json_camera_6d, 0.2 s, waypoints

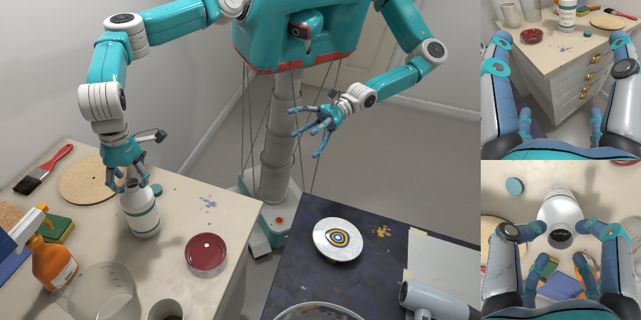R -253 43 739, -1 70 71, -45 63 -63, 50, tips 0 -31 124, 31 0 123, 0 32 123, -32 0 123. L 181 -77 926, -84 53 -15, -51 -85 -14, 126, tips 0 73 123, 73 0 123, 0 -73 123, -73 0 123. Camera 760, 2 -70 -72
{"right": {"position": [-0.253, 0.043, 0.739], "rotation": [0.893, 0.325, -0.312, -0.451, 0.633, -0.629], "gripper": 0.050, "thumb": [0.000, -0.031, 0.124], "index": [0.031, 0.000, 0.123], "middle": [0.000, 0.032, 0.123], "ring": [-0.032, 0.000, 0.123]}, "left": {"position": [0.181, -0.077, 0.926], "rotation": [0.198, 0.038, -0.979, -0.509, -0.850, -0.136], "gripper": 0.126, "thumb": [0.000, 0.073, 0.123], "index": [0.073, 0.000, 0.123], "middle": [0.000, -0.073, 0.123], "ring": [-0.073, 0.000, 0.123]}}

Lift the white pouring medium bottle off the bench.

{"right": {"position": [-0.253, 0.043, 0.738], "rotation": [0.893, 0.325, -0.312, -0.450, 0.633, -0.630], "gripper": 0.049, "thumb": [0.000, -0.031, 0.123], "index": [0.031, 0.000, 0.123], "middle": [0.000, 0.032, 0.123], "ring": [-0.032, 0.000, 0.123]}, "left": {"position": [0.181, -0.076, 0.926], "rotation": [0.199, 0.038, -0.979, -0.509, -0.850, -0.137], "gripper": 0.126, "thumb": [0.000, 0.073, 0.123], "index": [0.073, 0.000, 0.123], "middle": [0.000, -0.073, 0.123], "ring": [-0.073, 0.000, 0.123]}}
